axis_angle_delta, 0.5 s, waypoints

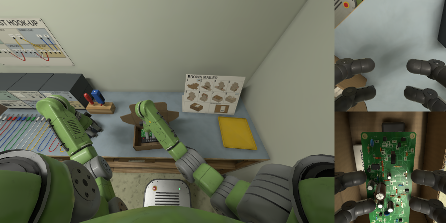R 422 109 105, 0 0 -100, -99 -11 0, 48, tips 18 -34 132, 18 31 131, -18 30 131, -18 -26 129. L 400 418 179, 10 -13 -99, 62 78 -4, 34, tips 18 25 131, 18 -25 131, -18 -25 130, -18 25 130. Base. Camera 106 4 782, 58 1 -81, 2 -100 0

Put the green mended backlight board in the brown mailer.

right position: 0.1 -0.1 -6.8; gripper: 3.3; thumb: 0.0 0.6 -0.2; index: 0.0 -0.5 -0.2; middle: 0.0 -0.3 -0.1; ring: 0.0 0.0 0.0
left position: 0.0 -0.1 0.0; rotation: 0.97 -0.26 -0.03 0.1; gripper: 3.5; thumb: 0.0 0.0 0.0; index: 0.0 0.0 0.0; middle: 0.0 -0.1 0.0; ring: 0.0 0.0 0.0
base: 0.0 0.0 0.0
